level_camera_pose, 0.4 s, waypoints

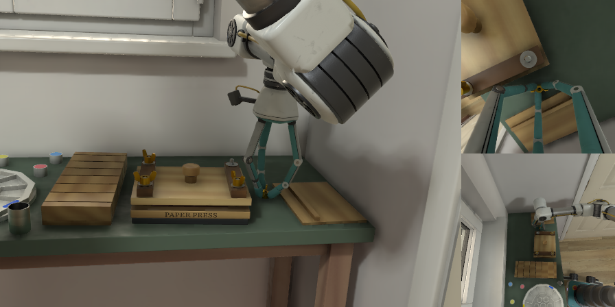R 84 363 924, -6 100 0, 75 5 66, 11, tips 0 -9 199, 12 7 199, -11 6 199. Base. Camera 380, 2 30 95, 100 -5 0
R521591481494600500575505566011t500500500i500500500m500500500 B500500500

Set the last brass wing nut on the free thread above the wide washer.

R521579481494600500574505567000t500509497i485491494m515493494
